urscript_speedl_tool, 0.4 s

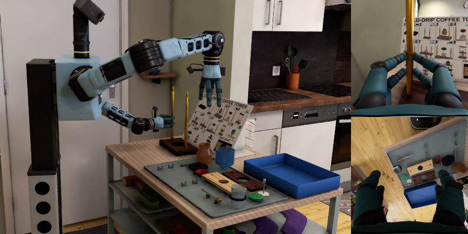R 135 296 1528, 0 100 0, -17 0 98, 112, tips 19 -66 131, 19 66 131, -19 66 131, -19 -66 131. L -9 546 2214, 76 0 65, 65 1 -76, 10, tips 19 13 130, 19 -13 131, -19 -13 130, -19 14 130. Base. Camera 1509, 1 23 97, 100 -3 0

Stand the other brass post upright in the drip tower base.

speedl(in_tool([-0.001, -0.001, 0.001, 0.00, 0.00, 0.00]), a=5) # right
rq_move(0) # right
set_thumb([0.000, 0.000, 0.000]) # right
set_index([0.000, 0.000, 0.000]) # right
set_middle([0.000, 0.000, 0.000]) # right
set_ring([0.000, 0.000, 0.000]) # right
speedl(in_tool([0.000, 0.001, 0.000, 0.00, 0.00, 0.00]), a=5) # left
rq_move(210) # left
set_thumb([0.000, 0.043, 0.013]) # left
set_index([0.000, -0.068, 0.026]) # left
set_middle([0.000, -0.057, 0.021]) # left
set_ring([0.000, 0.054, 0.018]) # left
set_base([0.000, 0.000, 0.000])
